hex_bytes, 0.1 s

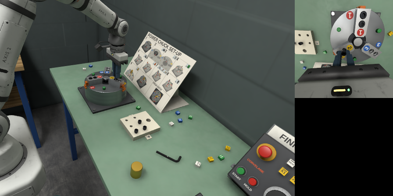R -93 465 829, 0 100 0, -64 0 77, 15. Base. Camera 1474, 7 58 81, 99 -12 0

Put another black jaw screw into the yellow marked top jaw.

7FE801819800800800FF8800800800
